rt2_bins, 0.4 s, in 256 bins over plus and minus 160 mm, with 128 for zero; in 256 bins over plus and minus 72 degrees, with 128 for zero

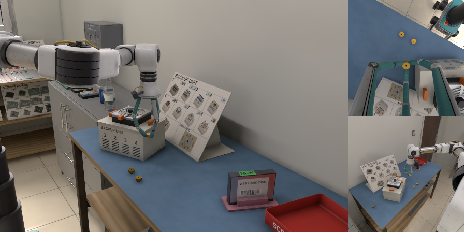R 515 -337 962, -1 0 -100, 6 100 0, 15, tips 0 -14 198, 12 7 199, -12 7 199. Base. Camera -35 -1371 1463, 50 79 -35, 85 -53 1

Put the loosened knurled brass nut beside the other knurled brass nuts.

0 118 110 68 128 127 95 254 128 128 128 128 128 128 128 128 128 128 128 128
